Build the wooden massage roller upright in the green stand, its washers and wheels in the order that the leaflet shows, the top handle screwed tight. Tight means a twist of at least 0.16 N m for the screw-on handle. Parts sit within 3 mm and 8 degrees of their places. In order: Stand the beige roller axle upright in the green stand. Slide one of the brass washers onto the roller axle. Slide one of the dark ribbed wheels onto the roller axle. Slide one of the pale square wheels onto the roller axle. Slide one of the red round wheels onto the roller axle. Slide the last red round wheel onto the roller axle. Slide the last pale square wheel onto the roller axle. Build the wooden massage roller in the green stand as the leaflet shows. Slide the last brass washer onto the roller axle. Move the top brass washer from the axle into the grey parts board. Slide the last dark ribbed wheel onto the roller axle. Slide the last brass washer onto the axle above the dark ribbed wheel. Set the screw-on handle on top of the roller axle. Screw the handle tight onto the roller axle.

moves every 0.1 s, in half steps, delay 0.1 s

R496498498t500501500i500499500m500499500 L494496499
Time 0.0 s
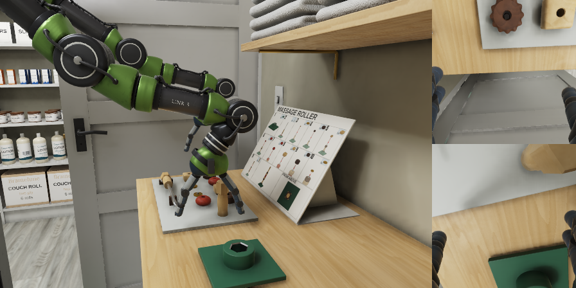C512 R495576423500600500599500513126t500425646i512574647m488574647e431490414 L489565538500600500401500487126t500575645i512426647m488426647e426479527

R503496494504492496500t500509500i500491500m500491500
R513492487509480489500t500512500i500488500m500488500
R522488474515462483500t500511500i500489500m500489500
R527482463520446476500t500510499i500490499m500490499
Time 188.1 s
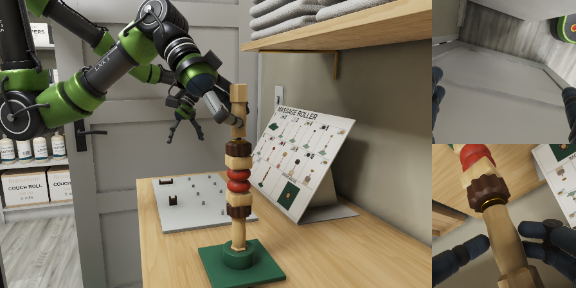C512 R511518390567572517502475597028t500477629i512522631m488523631e401516413 L465565581500600500411500454126t500575645i512426647m488426647e410479549

R499496496499362496500
R500494494499362496500m500499500
R497494495501362496500
R495494495501368496500
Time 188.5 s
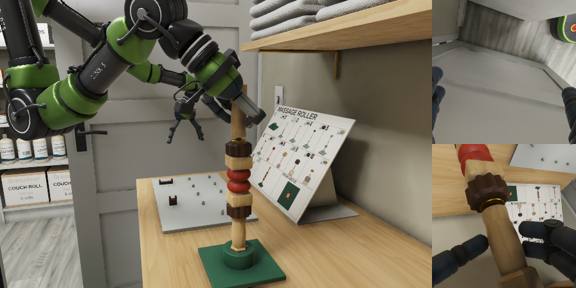C512 R511518391533571562430475567029t500476629i512522631m488523631e413515405 L466565581500600500411500454126t500575645i512426647m488426647e411478549

R495494496501408496500
R494494498501452496500
Rm500501500
hold
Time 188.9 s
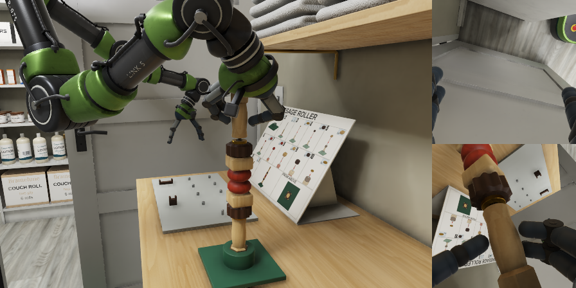C512 R510518391493571571404476515029t500476629i512522631m488522631e428509394 L466565580500600500411500454126t500575645i512426647m488426647e410478549

R496496501500500500500
hold
hold
hold
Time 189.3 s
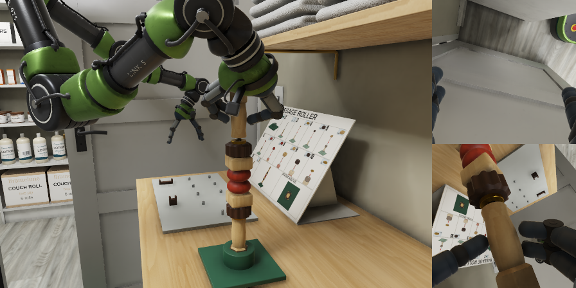C512 R510518391492571571404476514029t500476629i512522631m488523631e429509394 L465565581500600500411500454126t500575645i512426647m488426647e410479549

R498500501500506500500t500505500i500495500m500495500
R498500501500510500500
R496500501500518500500t500505500i500495500m500495500
R496500501500528500500t500501499i500499499m500499499
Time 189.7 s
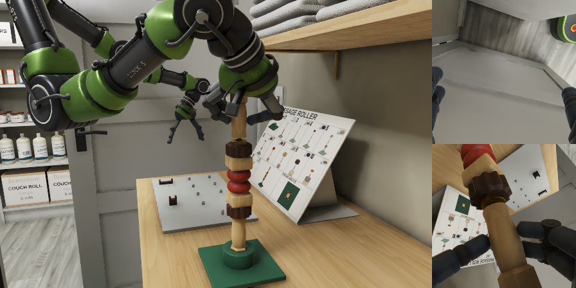C512 R510518391494570571404476516024t500479630i512520631m488521631e428509395 L466565580500600500411500454126t500575645i512426647m488426647e411478549

R496502501500564500500t500504497i500497498m500498498
R496502501499600502500t500507496i500496498m500496498
R495500503500626500500i500495498m500495498
R495498503500636500500
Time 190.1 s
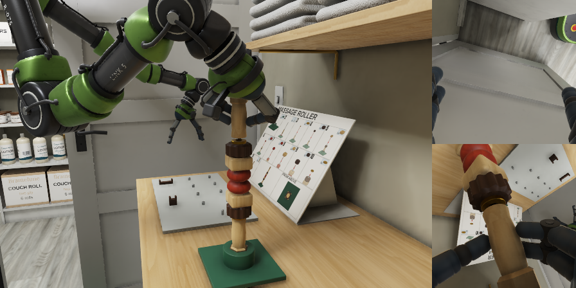C512 R511519391517571569415475547023t500480629i512520630m488520630e419513400 L466565580500600500411500454126t500575645i512426647m488426647e410478549

R495498503498640499500
R498498501498640499500
R498498499498642499500
R501498498499640498500
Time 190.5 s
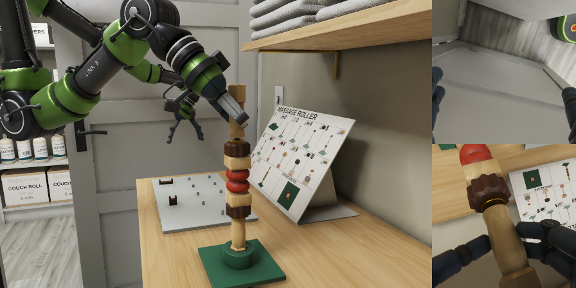C512 R511519390561571534477475594022t500480629i512520630m488520630e402516412 L465565581500600500411500454126t500575645i512426647m488426647e411478549

R501498498499628498500
R500496500499608498500
R498496499498572499500
hold
